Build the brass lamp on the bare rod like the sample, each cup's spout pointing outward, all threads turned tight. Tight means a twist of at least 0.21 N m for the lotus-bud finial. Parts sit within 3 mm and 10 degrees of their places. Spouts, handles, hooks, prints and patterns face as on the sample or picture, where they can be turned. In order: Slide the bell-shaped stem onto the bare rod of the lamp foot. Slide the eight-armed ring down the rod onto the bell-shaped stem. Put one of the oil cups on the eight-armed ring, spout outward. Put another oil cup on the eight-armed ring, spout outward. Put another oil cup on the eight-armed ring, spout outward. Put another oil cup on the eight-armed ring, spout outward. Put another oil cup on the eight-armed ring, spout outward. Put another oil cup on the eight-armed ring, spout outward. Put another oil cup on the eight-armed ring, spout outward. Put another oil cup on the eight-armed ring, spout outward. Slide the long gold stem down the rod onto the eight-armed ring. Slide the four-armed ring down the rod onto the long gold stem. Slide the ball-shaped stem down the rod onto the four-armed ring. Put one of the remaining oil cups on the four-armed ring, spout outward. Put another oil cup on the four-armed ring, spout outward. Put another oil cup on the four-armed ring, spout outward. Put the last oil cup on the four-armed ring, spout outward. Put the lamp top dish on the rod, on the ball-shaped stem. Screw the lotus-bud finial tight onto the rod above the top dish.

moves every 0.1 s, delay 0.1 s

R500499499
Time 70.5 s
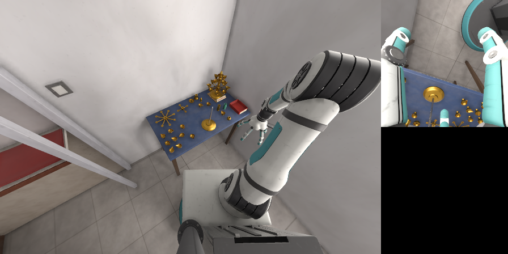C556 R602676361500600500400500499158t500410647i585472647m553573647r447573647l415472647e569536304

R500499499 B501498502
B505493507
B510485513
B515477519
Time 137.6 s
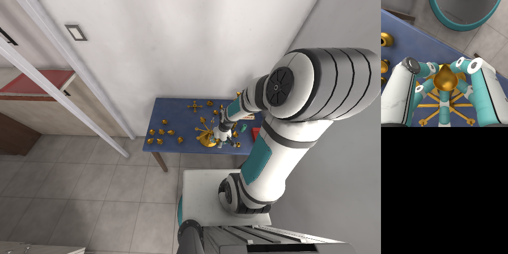C556 R545675343501600499411501546039t500472646i528491647m517523646r485521647l477493647e546527290

Ri506498500m504505500l491497500
Ri503499500r496505500
Rr499502500
Rl498499500
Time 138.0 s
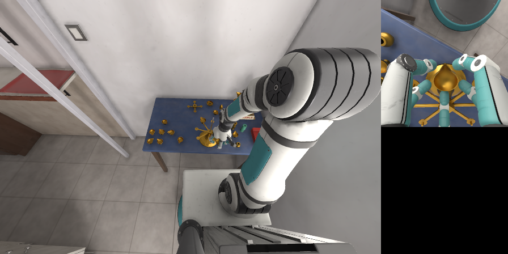C556 R545675343501600499411501546053t500466646i533489647m520527646r480528647l468490647e546527290

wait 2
R501493499t500496500i503499500m502504500r498503500l496499500
R500486499t500493500i506498500m504506500r495506500l493498500
R495483497500499500500t500491500i508498500m505507500r495507500l491497500
R488483494500497500500m504505500l494498500
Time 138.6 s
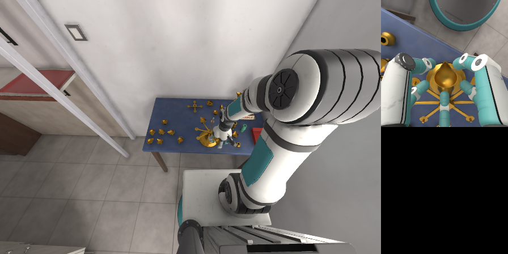C556 R545672343501600499411501545062t500460646i537488647m523531646r477532647l463488647e546525284

R477485489500495500500
R467488485500495500500
R460490483500494501500
R456492484500493501500
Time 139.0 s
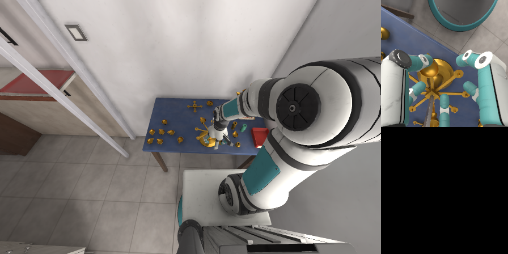C556 R533666338501600499408501539072t500456646i542487647m526535647r475535647l459487647e544523275

R454496492500493501500
R453501501500494501500
R453506511499494501500
R455510519499493501500
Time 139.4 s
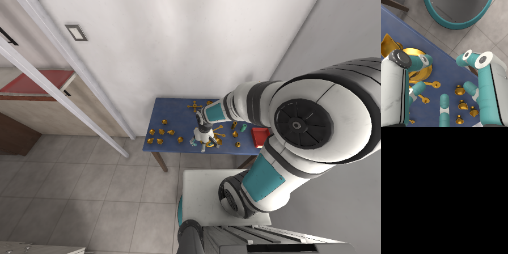C556 R512665336501600500404501530072t500456646i542487647m526535647r475535647l458487647e538524280

R458513524500493501500
R461515527500493501500
R464516529500493501500
R466517530501493502500
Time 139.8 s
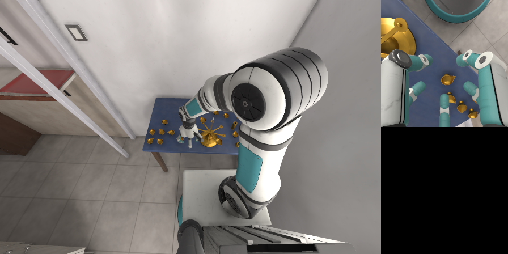C556 R494671347502600499402502519072t500456646i542487647m526535647r475535647l458487647e527531295

R467517531501493502500
R467517532501494501500
R467517532501494500500
R468516530500493501500
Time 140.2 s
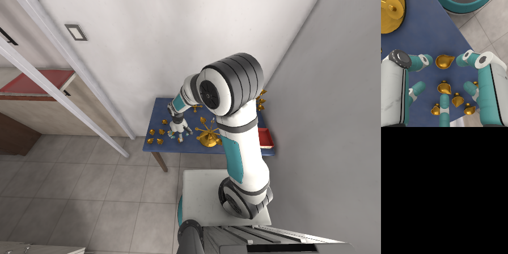C556 R479679361501600499400501509072t500456646i542487647m526535647r475535647l458487647e516541308

R471516527500494501500
R476515523501495501500
R484514515501496501500
R493511507
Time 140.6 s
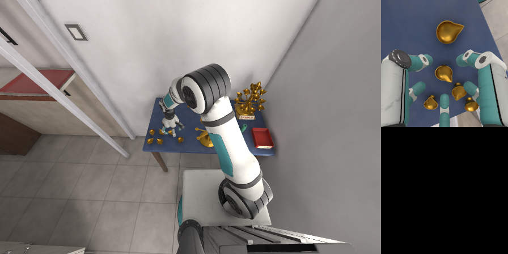C556 R467686372500600499400500500072t500456646i542487647m526535647r475535647l458487647e508551316

R498506502501499500500
hold
hold
hold
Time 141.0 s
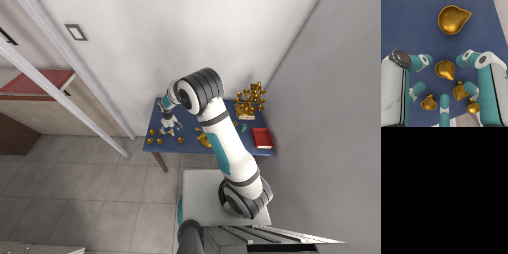C556 R465689374501600500400501499072t500456646i542487647m526535647r475535647l458487647e507553317

R501506499500500501500t500501500i498500500m499499500r501498500l502500500
R500512499500501501500t500504500i495501500m497496500r503495500l505501500
R500516499
R500516498t500504500i495502500m497496500r503495500l505502500
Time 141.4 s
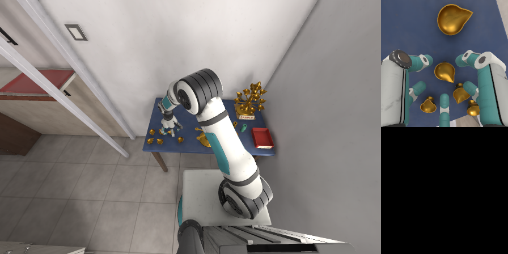C556 R465693374500600500400500499066t500458646i539487647m524533647r476533647l461487647e506555319

R501514498500501501500t500504501i495502500m497496500r504495500l505502500
R501510499t500504501i495502500m497496500r504496500l505502500
Rt500505500i495502500m497496500r504495500l505502500
R501500500t500506500i495502500m497496500r503495500l505502500
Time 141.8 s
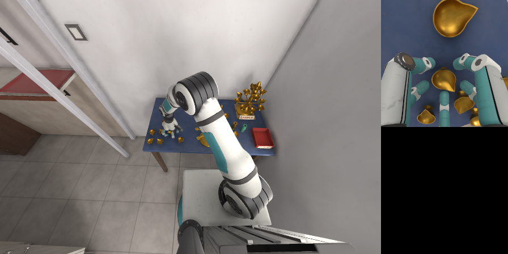C556 R465699373499600499400499500055t500463647i533489647m521529647r480527647l467489647e505558320

Rt500506500i495502500m497496500r503495500l505502500
R501499499t500505500i495502500m497496500r504495500l505501500
Rt500506500i495501500m497496500r504495500l505501500
Rt500506500i495501500m497496500r504495500l505501500
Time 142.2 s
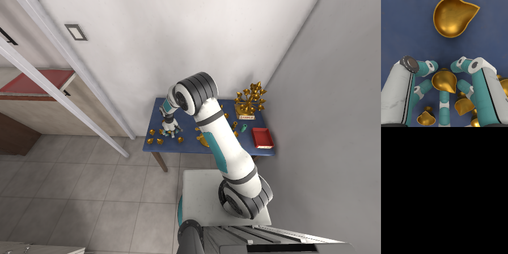C556 R465699374499600500400499500042t500470647i527491647m518524647r484522647l473491647e505558320

Rt500506500i495501500m497496500r504495499l505502500
Rt500500499i499500500m497496500r501499499l505502500
Rt500504498i496501498m498498499r503495498l503501499
Rt500508496i490503495m495493496r506490495l508503496
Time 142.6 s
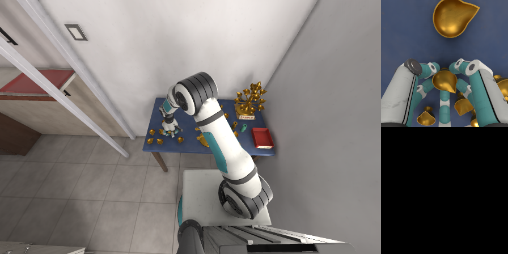C556 R465699373499600500400499500037t500472647i525492648m516521647r486521648l476492648e505558320

Rt500513495i485505493m492489493r510485492l513504493
Rt500513495i484506492m491488493r511484491l515505492
R501498499m492488493
R501492499500499500500
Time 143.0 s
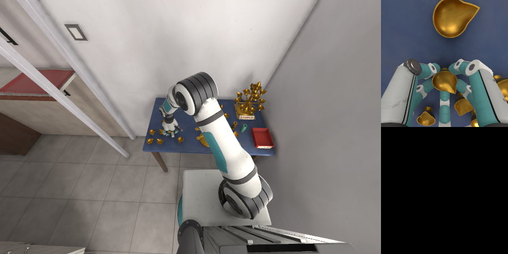C556 R465699373499600500400499500033t500474647i524493646m514520646r487519647l478492646e505558320

R502485499500498500500i484504493
R509479496500496500500
R517476492500494500500
R527474487500492500500
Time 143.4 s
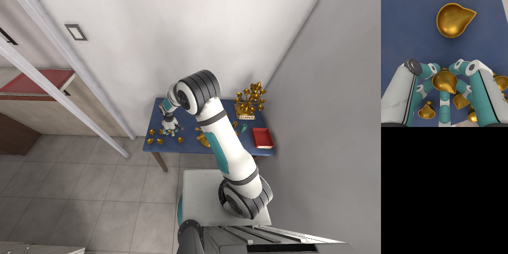C556 R468692372499600500400499496033t500474647i524492647m514520646r487519647l478492646e509552317

R536474484500490500500
R540475482500488500500
R541475482500488500500
R541476482499489500500
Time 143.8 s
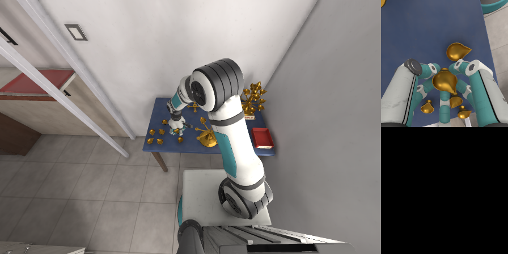C556 R483681366499600500402499480033t500474647i524492647m514520646r487519647l478492646e520540308

R541476481499489500500
R541476481500489500500
R540476482500489500500i484505492m493487493r510485491
R536478484499490500500
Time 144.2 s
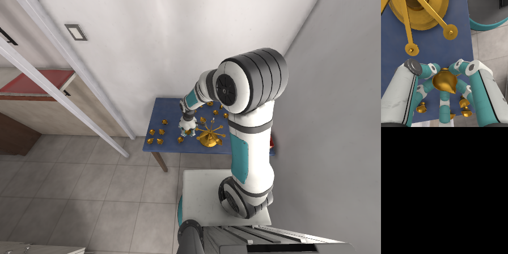C556 R501671358498600499407498463033t500474647i524492647m514520646r487519647l478492646e532530296

R530483486499491500500
R522492490500494500500
R514499494500496500500
R506501497
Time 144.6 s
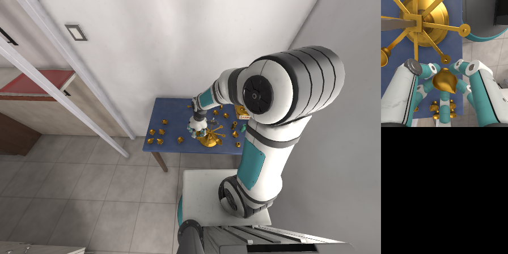C556 R512666353497600499412497453033t500474647i524492647m515520646r487519647l478492646e537527290

hold
R501500499500500499500
hold
hold
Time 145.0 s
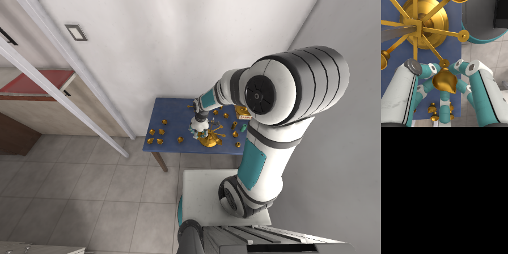C556 R513666352498600498412498452033t500474647i524492647m515520646r487519647l478492646e537527290

R501504499
R502510499
R502513499500499499500
R501513499i484504492m494487493r509485491l513506493
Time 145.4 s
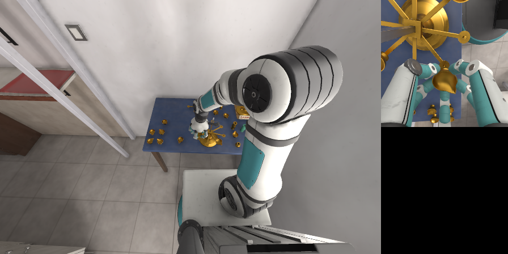C556 R513669352499600498413498452033t500474647i524492647m515520646r487519647l478492646e536528293

R501510499
R501507499501500500500
R501505500
R501505499
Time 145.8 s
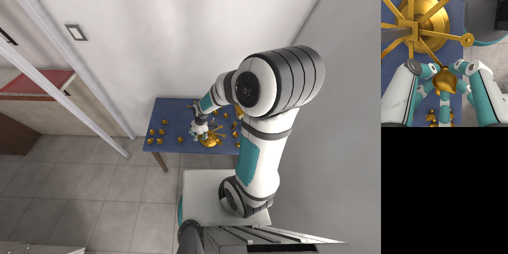C556 R513674352499600499413499451033t500474647i524492647m515520646r487519647l478492646e535530296

hold
hold
hold
R501496500
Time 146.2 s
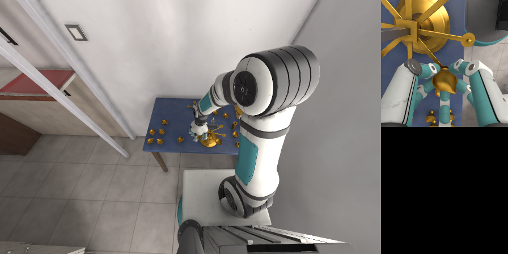C556 R513675352499600499413499451033t500474647i524492647m515520646r487519647l478493646e534530297

R501490500
R501485499
R501483499
R501485499
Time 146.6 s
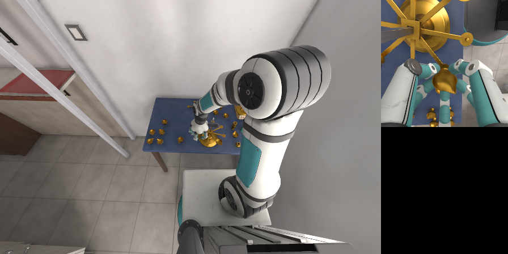C556 R513670352499600499413499451033t500474647i524492647m515520646r487519647l478492646e536528292

R501489499
R501494499t500512494i484506492r508485492l513505493
hold
hold
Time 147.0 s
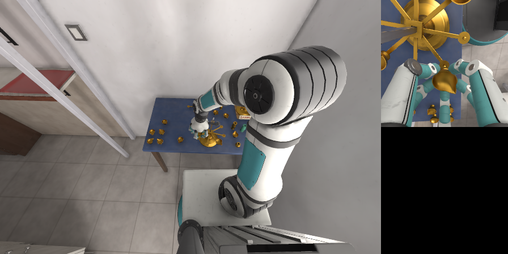C556 R513667352499600499413499451033t500474647i524492647m515520646r487519647l478492646e537527290

hold
R500505499
R500511500
R500512500500501499500
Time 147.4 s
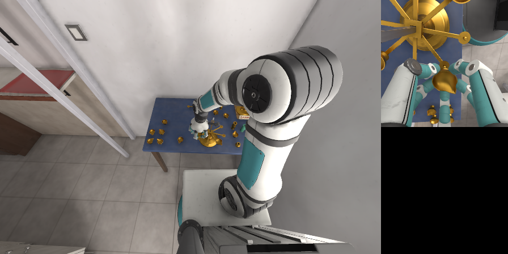C556 R513669353500600499413499451033t500474647i524492647m515520646r487519647l478492646e536528292

R500511499
R501509499
R501507499
R501505499
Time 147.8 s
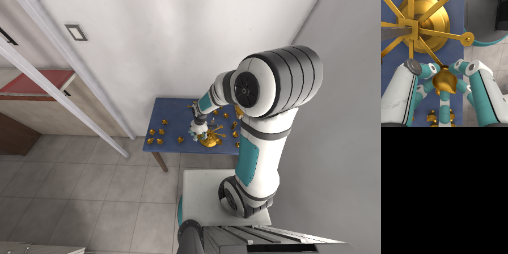C556 R513674353500600499412500452033t500474647i524492647m515520646r487519647l478492646e534530296

R501505498
hold
hold
hold
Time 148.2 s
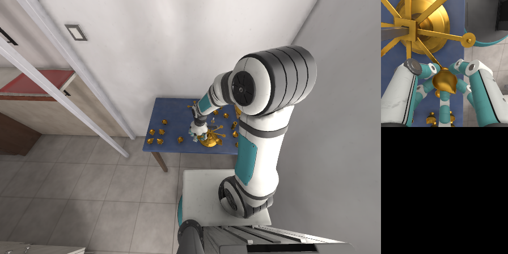C556 R513675352500600499412500452033t500474647i524492647m515520646r487519647l478492646e534530297

Rt500506498i492503497m497494497r504492497l507503497
Rt500501500i499500500m500499500r500499500l501500500
Rt500499500i501500500m501500500r500501500l499500500
hold
Rt500499499i500500499m500500499r500500499l499500499
Ri501500499m501501499r499500499
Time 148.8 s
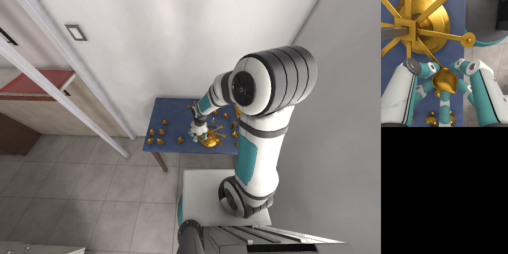C556 R513675352500600499412500452037t500472647i526492647m516521646r486521647l476492647e534530297

Rt500495500i504499500m503504500r496504500l495498500
Rt500492499i508497499m505508500r492509499l492498500
Rt500494500i506498500m504506501r494507500
Rt500498500m502503501r497504500
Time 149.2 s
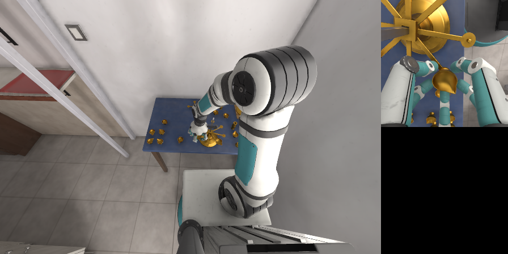C556 R513675352500600499412500452050t500466646i531490646m519526646r481526646l471490646e534530297

hold
hold
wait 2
R501492500t500497500i503499500m502503500r498503500l496499501
R500484500t500493500i507498500m504506500r496506500l492498501
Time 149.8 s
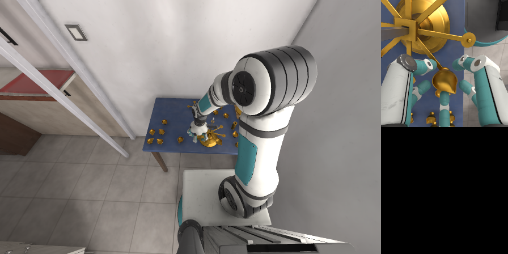C556 R513675352500600499412500452053t500465647i533489646m520528647r480528647l468489646e534530296

R496480502500502500500t500491500i509497500m505507500r495507500l491497500
R490481506500503500500
R481487514500504500500
R472494521500506500500
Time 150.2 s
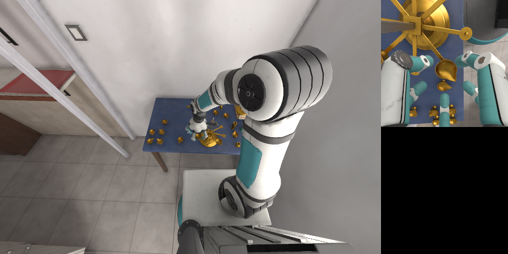C556 R509667355500600499411500455070t500456647i541487647m525535647r475535647l459487646e534529293

R464503525500507500500
R460509528500508501500
R460512529500508501500
R460514529501508501500
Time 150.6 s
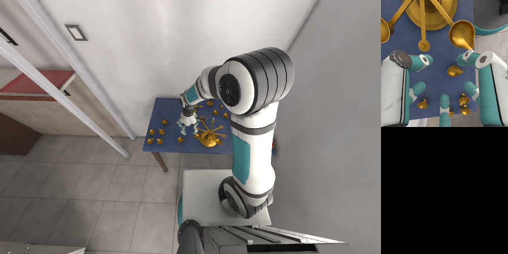C556 R493669367501600499406500465072t500456647i542486647m526535647r474535647l458486646e525536305

R460514528501508501500
R460514528501508501500
R460514528501507501500
R460514528501507501500
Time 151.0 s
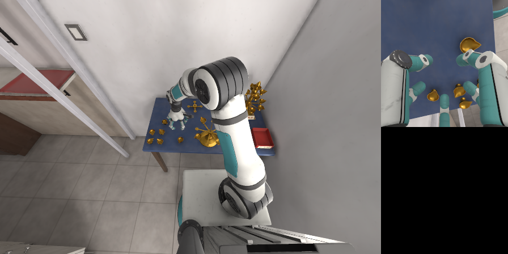C556 R475676380500600499403500476072t500456647i542486647m526535647r474535647l458486646e514548316

R460514528501508501500
R461514528501508500500
R464514526500507500500
R468514522500506501500
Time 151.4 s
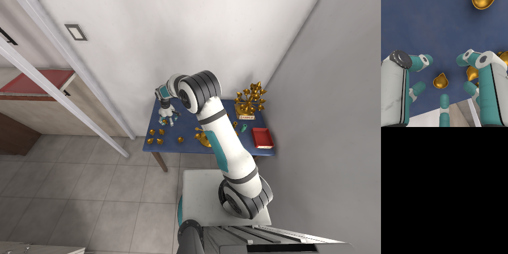C556 R457683392501600499401501488072t500456647i542486647m526535647r474535647l458486646e504564325

R479513514501505501500
R490511507501503501500
R497506503501502501500
R500501500
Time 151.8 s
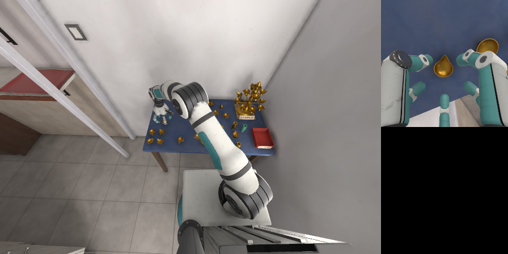C556 R449689398500600499400500494072t500456647i542486647m526535647r474535647l458486646e500573328

hold
hold
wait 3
R501498500
hold
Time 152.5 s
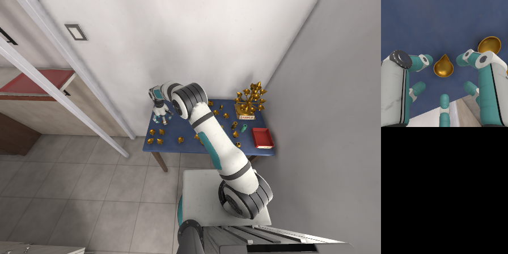C556 R449689398500600500400500495072t500456647i542486647m526535647r474535647l458486646e500573328

hold
hold
R501504499500502500500t500504500i497501500m497497500r502497500l503501500
R502511498500505500500t500505500i495502500m497495500r503496500l504501500
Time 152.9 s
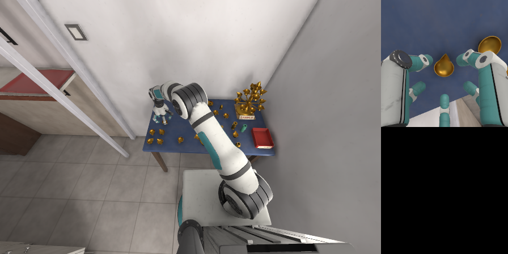C556 R448690398500600500400500496070t500457647i542486647m525535647r475535647l459487646e500573328

R502516498500506500500t500505500m497495500r503496500l504501500
R502517499500506500500t500505500i495501500m497495500r503496500l504501500
R501514499501505500500t500505500i495501500m496495500r503496500l504501500
R501511499t500505500i495501500m496495500r503496500l504501500
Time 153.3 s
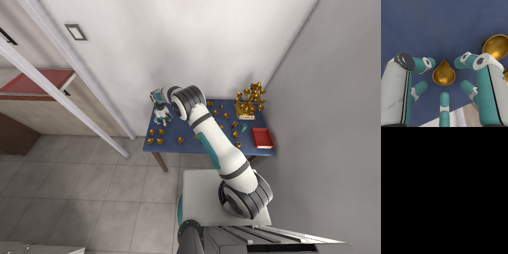C556 R449697398500600500400500505057t500464647i536488647m521529647r478530647l464488646e499577329

R501506499t500505500i495502500m496495500r503496500l504502500
Rt500505500i495502500m496495500r503496500l504502500
Rt500505500i495502500m496495500r503496500l504502500
Rt500505500i495502500m496495499r503496500l504501500
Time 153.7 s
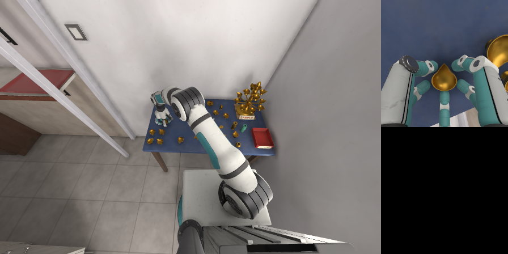C556 R449699398500600500400500505043t500470647i530490647m517523647r482525647l468490646e499578330

Rt500505500i495502500m496495499r503495500l504501500
Rt500505500i495502500m497495500r503495500l504501500
Rt500500499i495501500m501500500r503495500l504501500
Rt500499500i495501500m501501500r500500499l504501501
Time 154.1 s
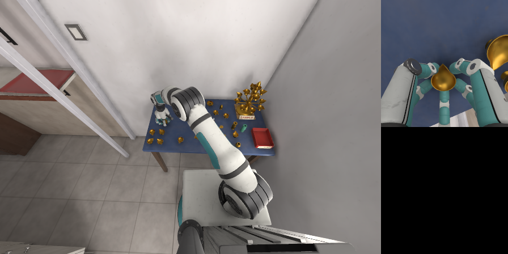C556 R449699398500600500400500505036t500473647i525492647m514520647r484521648l473491646e499578330

Ri500500499l504501500
Rt500502499i497501498m498498499r503497498l501500499
Rt500506497i492503496m495493496r507491496l507502496
Rt500509497i487504495m492489495r509488495l510503495
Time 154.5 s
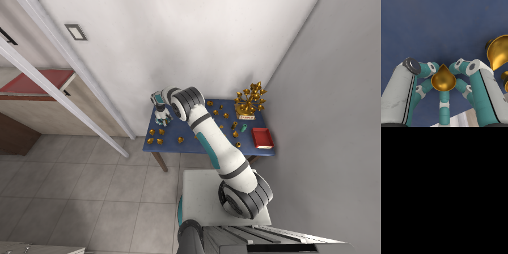C556 R449699398500600500400500505035t500473646i524492646m514519646r485521646l475492646e499578330

R501497499t500508497m493491495
R501491499500499500500i488504495l510504496
R503484499500498500500r507489494
R508477498500495500500m495491495l511504495
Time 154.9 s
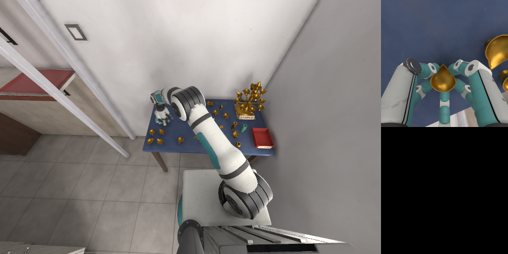C556 R449696398500600500400500504033t500474646i523492646m513518646r486520647l475491646e499576329

R515472498500492500500t500508496i488504494r507488494
R527469498500489500500
R537469497500487500500t500509496i486505493m494489494r508487493l513505494
R543472497500486500500t500510496i485505493m493488494r509485492
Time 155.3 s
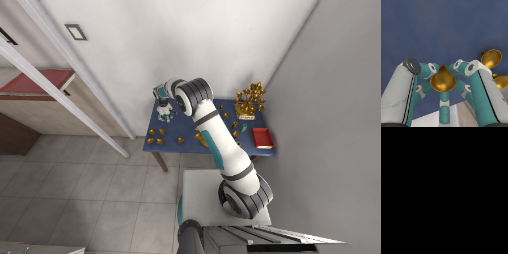C556 R460683397500600501401500488032t500474646i522492646m513518646r486520647l475491646e506563326

R546476497500486500500
R548479496500487500500
R549480496500487499500
R549481496500486499500
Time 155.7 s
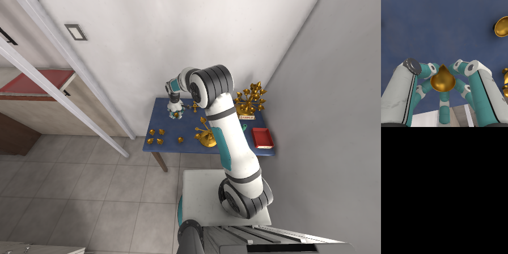C556 R480674396499600501405500467032t500474646i522492646m512518646r486519647l475491646e518551321

R549482496500486499500
R549482496500486499500
R549483495500486499500
R550484494500486500500
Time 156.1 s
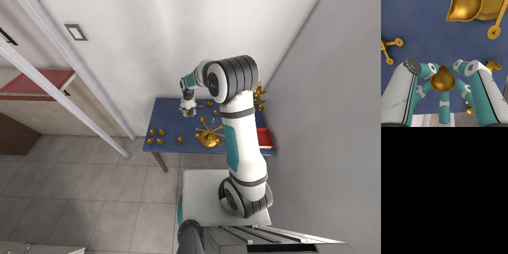C556 R502667395500600501415501448032t500474646i522492646m512518646r486519647l475491646e528543316

R550485492500486500500m494489494r508485492
R550487490500486499500
R549489488500486499500
R549492486500486499500
